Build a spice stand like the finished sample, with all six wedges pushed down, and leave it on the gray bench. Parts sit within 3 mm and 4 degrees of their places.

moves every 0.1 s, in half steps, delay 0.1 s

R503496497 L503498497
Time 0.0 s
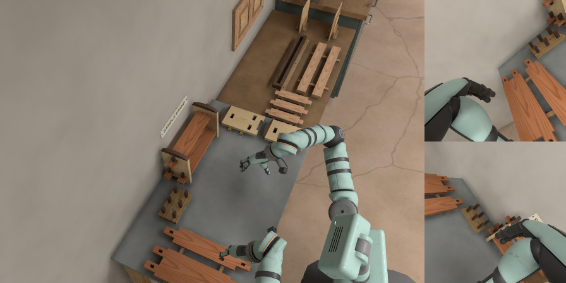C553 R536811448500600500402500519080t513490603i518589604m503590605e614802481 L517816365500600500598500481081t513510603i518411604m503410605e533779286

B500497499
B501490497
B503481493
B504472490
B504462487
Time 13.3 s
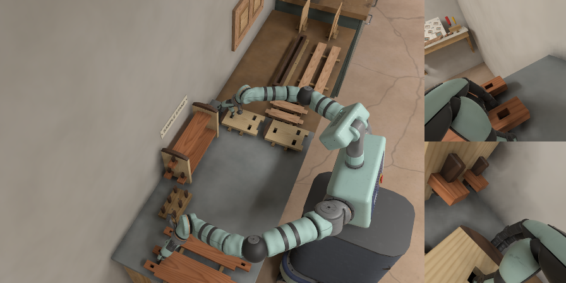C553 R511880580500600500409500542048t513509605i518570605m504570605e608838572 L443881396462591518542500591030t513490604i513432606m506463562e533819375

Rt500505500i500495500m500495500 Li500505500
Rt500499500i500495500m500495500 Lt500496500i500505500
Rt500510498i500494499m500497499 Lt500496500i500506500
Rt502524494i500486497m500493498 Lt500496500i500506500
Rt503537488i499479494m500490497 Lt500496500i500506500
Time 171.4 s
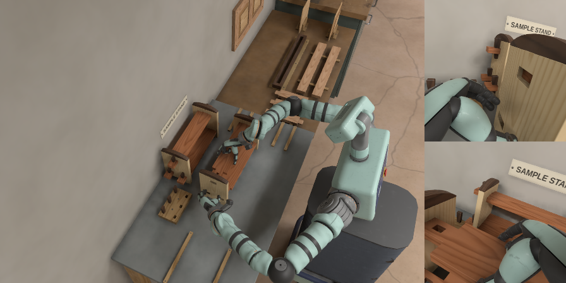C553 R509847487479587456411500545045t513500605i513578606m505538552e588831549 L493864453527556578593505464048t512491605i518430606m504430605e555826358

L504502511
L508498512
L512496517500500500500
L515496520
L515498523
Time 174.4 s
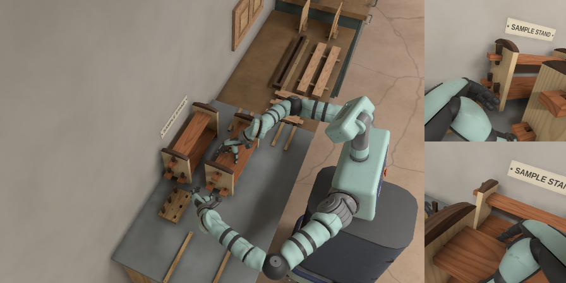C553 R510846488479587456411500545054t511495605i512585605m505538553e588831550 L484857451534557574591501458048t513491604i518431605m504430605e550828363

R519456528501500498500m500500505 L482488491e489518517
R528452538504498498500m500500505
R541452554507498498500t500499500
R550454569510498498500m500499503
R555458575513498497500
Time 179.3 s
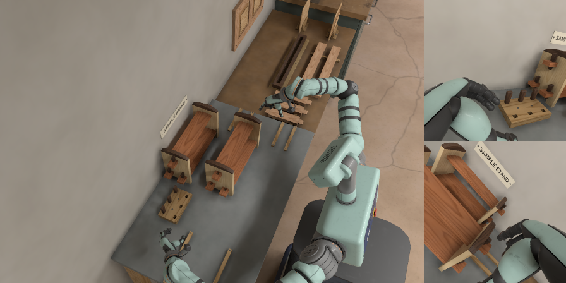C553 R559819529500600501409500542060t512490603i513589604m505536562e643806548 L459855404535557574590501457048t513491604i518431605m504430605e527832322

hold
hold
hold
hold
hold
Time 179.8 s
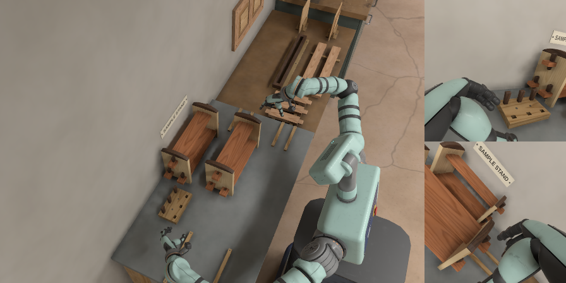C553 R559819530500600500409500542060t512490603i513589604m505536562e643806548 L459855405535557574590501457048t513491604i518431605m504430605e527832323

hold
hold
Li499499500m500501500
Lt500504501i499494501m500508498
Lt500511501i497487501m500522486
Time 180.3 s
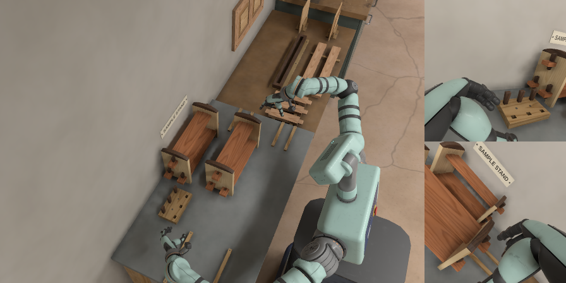C553 R559819531500600500409500542060t512490603i513589604m505536562e643806548 L459855405535557574590501457048t513491604i518431605m504431605e527832323

Lt500517499i496485499m501529469
Lt500516498i496486497m502525461
hold
hold
Lm500501495
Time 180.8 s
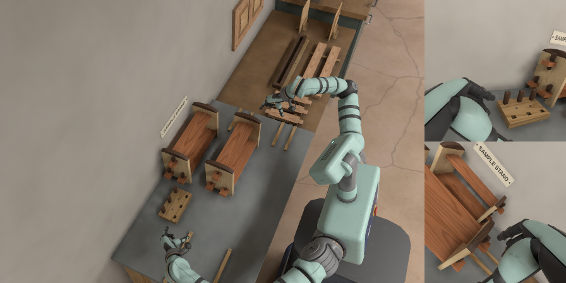C553 R559819531500600500409500542060t512490603i513589604m505536562e643806548 L459855405535557574590501457057t513509604i513415605m505463567e527832323

Lm500500498
hold
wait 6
L492502509t500492502i499504501
L480508525t500486501i499509500
L465518544t500484501i500512500
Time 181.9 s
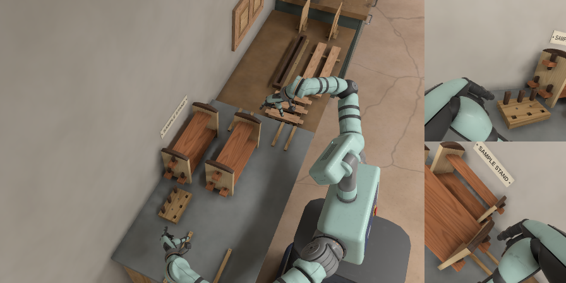C553 R559819530500600500409500542060t512490603i513589604m505536562e643806548 L458856406535557574590501457058t513510603i513414605m505464562e526833324

L451524558500500500500
L444528566t500490500i500509500
L443530570498500499500t500488500i500512500
L448528571t500487500i500513500
L455526569499498502500t500490500i500511500
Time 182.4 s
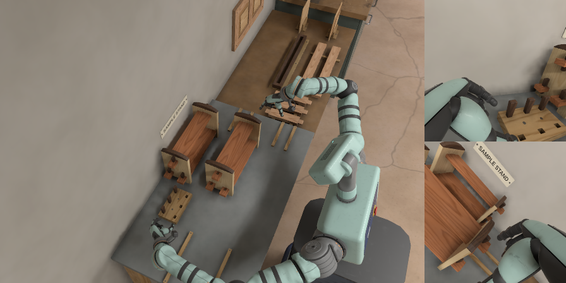C553 R559819531500600500409500542060t512490603i513589604m505536562e643806548 L445863421537557574590499456031t513490605i513431606m505464562e516840346

L469520554t500501500i500502500
L485514537499496502500t500496499i500507499m500500498
L496506517t500498500i500502500m499500500
Lt500498500i500503500m499500500
L504496498t501494499i501506499m500500499
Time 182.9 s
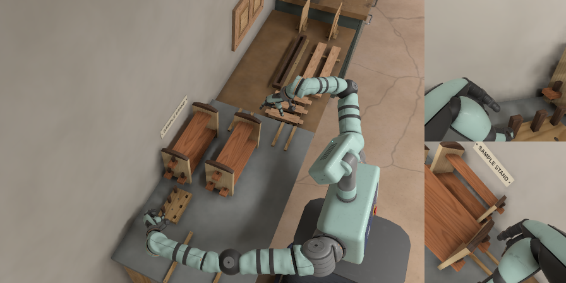C553 R559819531500600500409500542060t512490603i513589604m505536562e643806548 L437869434535557574590499457016t513481604i513442605m505464561e513839371

Lt500499500i500501500m500500501
Lt500499500i500499500
hold
hold
hold
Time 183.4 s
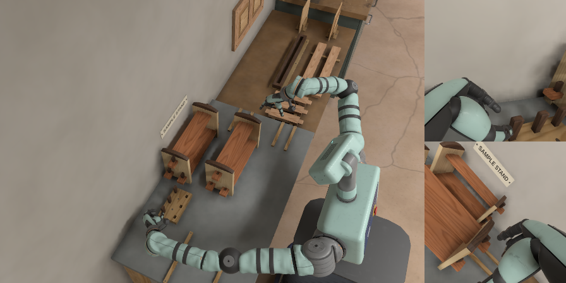C553 R559819531500600500409500542060t512490603i513589604m505536562e643806548 L437869434535557574590500457014t513479604i513442605m505464562e512838372

hold
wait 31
L509502505
L514508511
L521512519499500502500
L521516522t500497500i500502500
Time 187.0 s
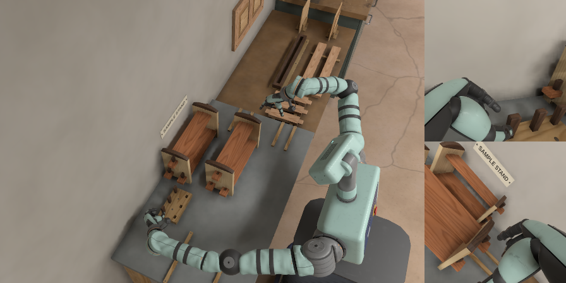C553 R559819531500600500409500542060t512490603i513589604m505536562e643806548 L438870436535558574590500457014t513479604i513442605m505464563e513840371

L518514519t500495500i500504500
L513508513i500504500
L508502506t500496500i500505500
L506498502t500496500i500505500
Lt500496500i500505500
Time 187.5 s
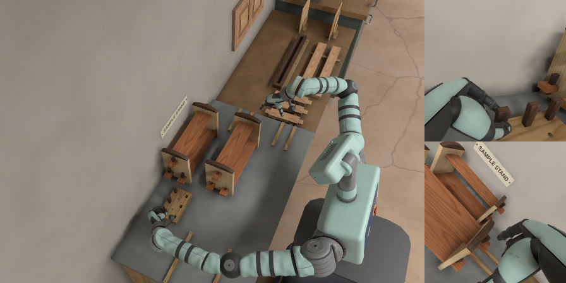C553 R559819531500600500409500542060t512490603i513589604m505536562e643806548 L440874441535558573590500457007t513474604i513447605m505464563e513843369

Lt499496500i500505500
Lt499496500i500505500
Lt500496500i501505500
Lt500497499i500504499m500500499
Lt501494497i501507497m500500498
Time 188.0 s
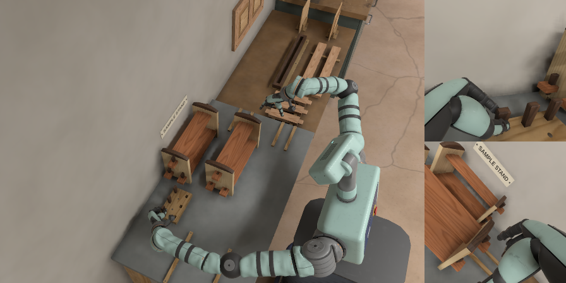C553 R559819531500600500409500542060t512490603i513589604m505536562e643806548 L440874441535558574590500457001t513471605i513451606m505464563e513843369

Lm501500497
Lt501491497i501508497
L504488498t501491498m500500497
L507476498m500500497
L511462499498502499500
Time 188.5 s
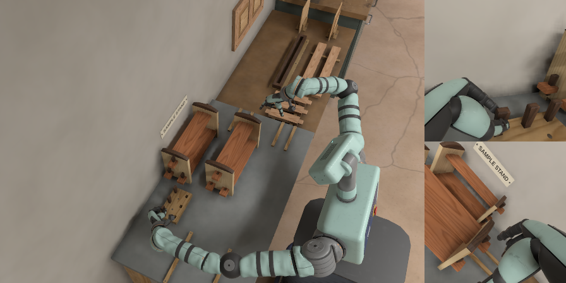C553 R559819531500600500409500542060t512490603i513589604m505536562e643806548 L440873441535558574590500457000t513470604i513452605m505464559e513843369

L520452501497506495500
L543448507493512489500m500500497
L565450512489516488500
L582452520488516490500
L592456526488514490500
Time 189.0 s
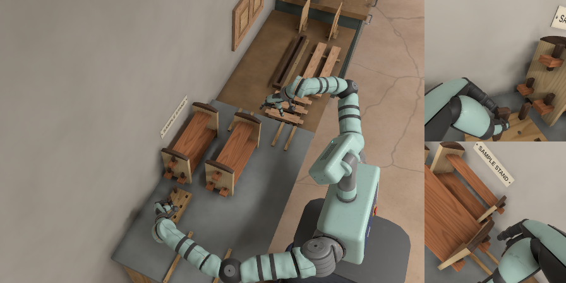C553 R559819531500600500409500542060t512490603i513589604m505536562e643806548 L451861443545560566586490450000t513470604i513452605m505463555e513837361

L597460532489508494500
L598464538490502500500
L596472544495496503500
L588482548501490506500
L571494542512486507500
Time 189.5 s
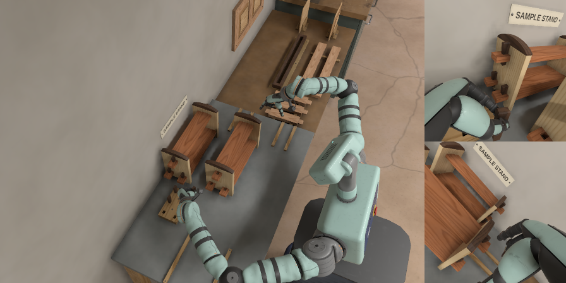C553 R559819531500600500409500542060t512490603i513589604m505536562e643806548 L477853453547565560585485450000t513470604i513452605m505463555e513828351

L554506536522486508500
L542512531526492506500
L531514525525496505500
L521516522517498501500
L516518518510500500500
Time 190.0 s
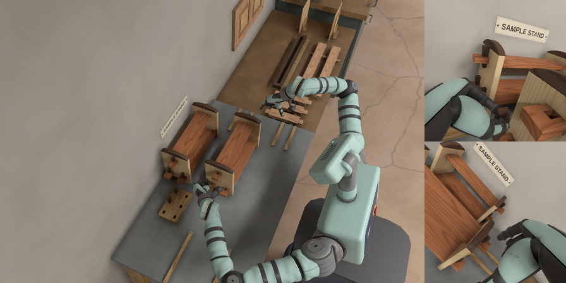C553 R559819531500600500409500542060t512490603i513589604m505536562e643806548 L488855463537554575590499456000t513470604i513452605m505463555e514831348

L510514510
L505508504
L503504500
hold
hold
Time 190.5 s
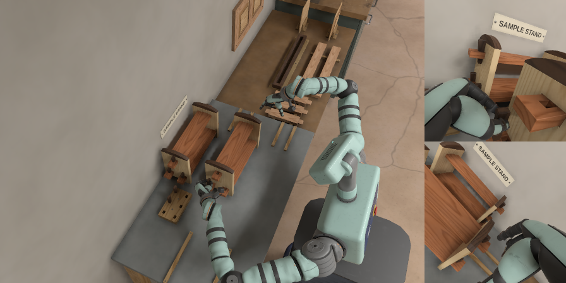C553 R559819531500600500409500542060t512490603i513589604m505536562e643806548 L490859465537552577590500456000t513470604i513452605m505463555e514836350

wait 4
L505498507
L509498515498500499500
L512500520
L514500521498498499500
L510502516
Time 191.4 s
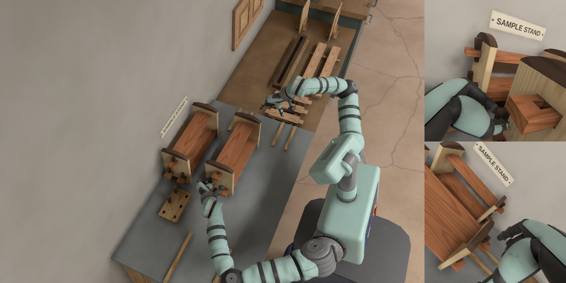C553 R559819531500600500409500542060t512490603i513589604m505536562e643806548 L491859468538552576590499456000t513470604i513452605m505463555e514837352

L505502507
L504504501
L503504500
L501506498
L503508497
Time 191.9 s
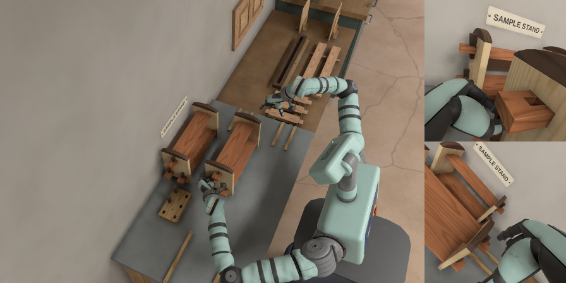C553 R559819531500600500409500542060t512490603i513589604m505536562e643806548 L492861471537553576590499457000t513470604i513452605m505463555e514839355

L503506497e499500504
L501504498e499496504
hold
hold
hold
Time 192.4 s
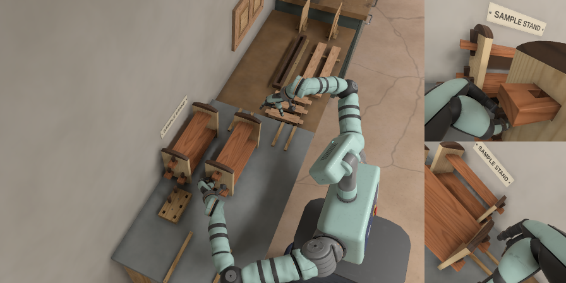C553 R559819531500600500409500542060t512490603i513589604m505536562e643806548 L492863471537552576590499457000t513470604i513452605m505463555e514839355

hold
hold
hold
L503498497
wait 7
L501506498
L501516498501500498500
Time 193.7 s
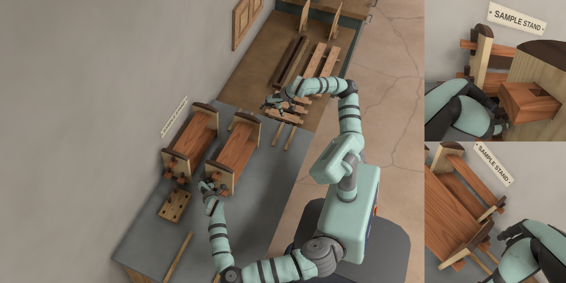C553 R559819531500600500409500542060t512490603i513589604m505536562e643806548 L492863471537553576590499457000t513470604i513452605m505463555e514839355

L503522500503500497500
L503526500504500498500
L503522500
L501514498501500498500
hold
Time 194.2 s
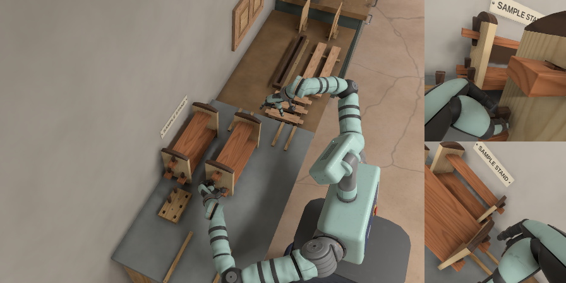C553 R559819531500600500409500542060t512490603i513589604m505536562e643806548 L492869471538550577590498457000t513470604i513452605m505463555e515844355

L501502498t501494498i501506498m500499499
Lt500498500i500502500m500499500
Lt499500500i500499500m500501500
Lt499501500i500499500m500501501
Lt499502500i500498500
Lt500502500i500497500
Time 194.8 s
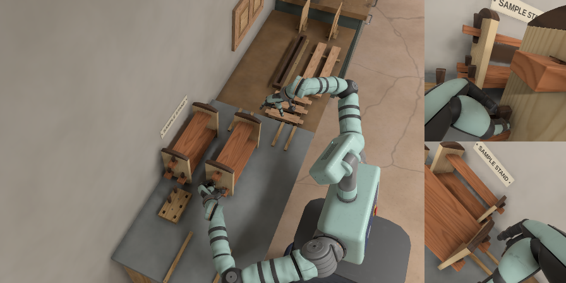C553 R559819531500600500409500542060t512490603i513589604m505536562e643806548 L492870471539550577590498457002t514471605i513451606m506464555e515844355

Lt500506500i500494500m500500501
Lt499509499i499492499m500501503
Lt499507500i499494500
Lt500503500m500501503
Li500499500m500500502
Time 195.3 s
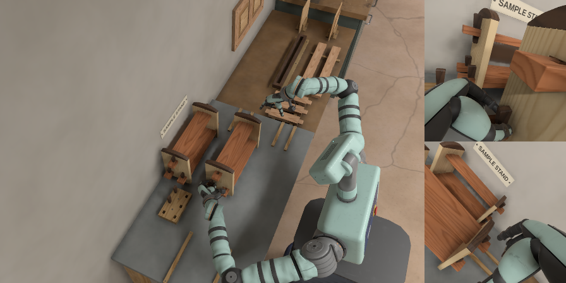C553 R559819531500600500409500542060t512490603i513589604m505536562e643806548 L492870471539550577590498457013t513479604i513443605m506464558e515844355

Lm500500502
Lm500500502
L503494497
hold
L501490493m500499501
L497482487
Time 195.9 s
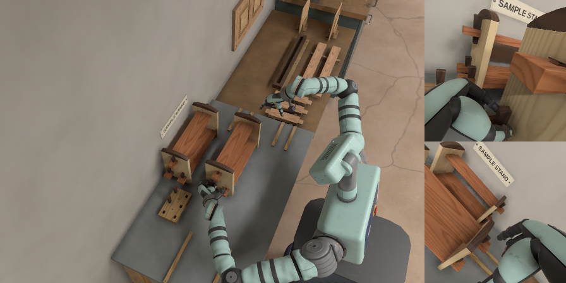C553 R559819531500600500409500542060t512490603i513589604m505536562e643806548 L492870471539550577590498457013t513479605i513442605m506465561e515844355

L492474481499498502500
L490472477493494502500m500499501
L486472479488486506500
L483476483484480507500
L473476483479478506500
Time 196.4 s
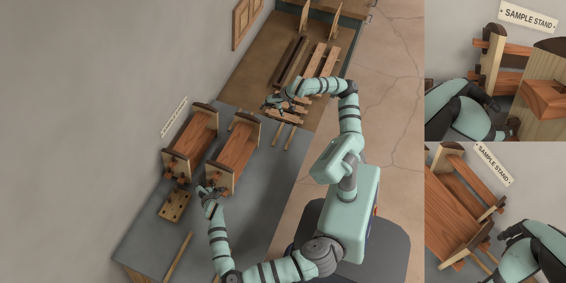C553 R559819531500600500409500542060t512490603i513589604m505536562e643806548 L488864466531556577593498464014t513479605i513442605m506464562e515839352

L461474481476480504500
L445476479474488500500
L432480473475498495500
L421480467482506493500
L412484462492512494500
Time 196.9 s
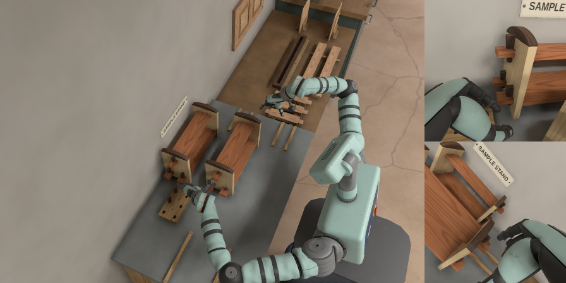C553 R559819531500600500409500542060t512490603i513589604m505536562e643806548 L473859460524572565596491474014t513479605i513442605m506464562e513830355

L407492459503514500500
L409504457512514504500
L416522461517512508500
L428538462518512509500
L452542474515508507500
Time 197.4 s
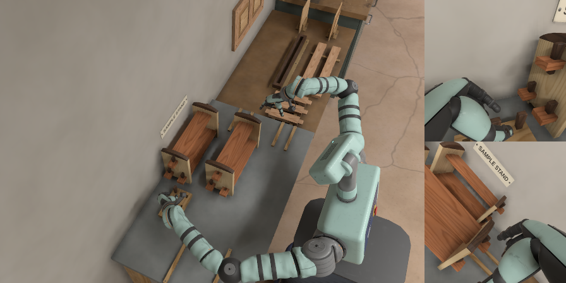C553 R559819531500600500409500542060t512490603i513589604m505536562e643806548 L449861450532568566592495462014t513479605i513442605m506464562e512834361

L476536486511506506500
L491518492
L500504497
hold
hold
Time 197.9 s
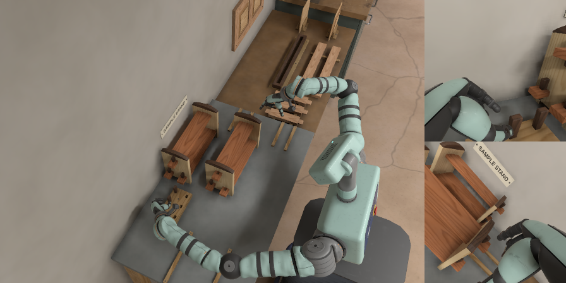C553 R559819531500600500409500542060t512490603i513589604m505536562e643806548 L443868447532564569591500458014t513479605i513442605m506464562e513841368

hold
hold
hold
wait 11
L506502505
L510510510
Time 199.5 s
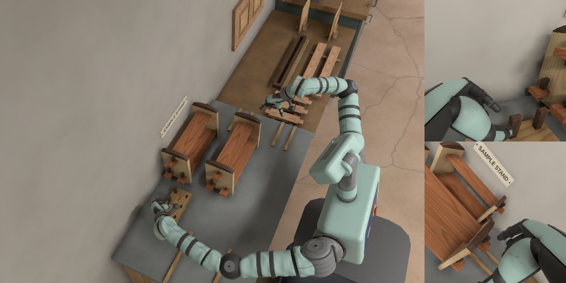C553 R559819531500600500409500542060t512490603i513589604m505536562e643806548 L443868447532565569591500458014t513479605i513442605m506464562e513841368

L512516517
L512520523t500496500i500502500
L512516520t500494500i500505500
L508508512
L506502505t499495500i500505500
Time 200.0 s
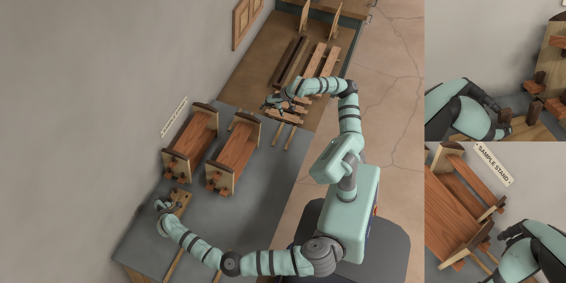C553 R559819531500600500409500542060t512490603i513589604m505536562e643806548 L446873452532565569591500458009t513476605i513445605m506464562e514844370

Lt499495500i500505500
Lt500495500i501505500
L504496498t500495500i500505500
Lt500494500i500505500
Lt500496499i500504499
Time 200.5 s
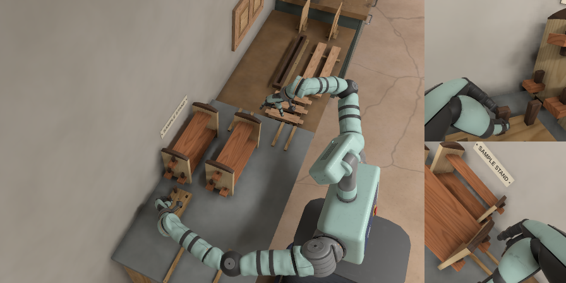C553 R559819531500600500409500542060t512490603i513589604m505536562e643806548 L446874453532565569591500458001t513470605i513450606m506463562e514844371

Lt501493497i501507497m500500498
Lm500500497
Lt501490497i502510497
Lm500500497
L504488498m500500497
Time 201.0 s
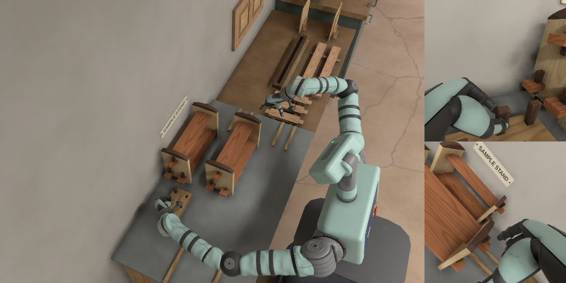C553 R559819531500600500409500542060t512490603i513589604m505536562e643806548 L446874453532565569591500458000t513469605i513451605m506463559e514844371

L504476498
L511462499498500499500
L523452498497502497500m500500497
L548450495491506498500
L573454495484506497500
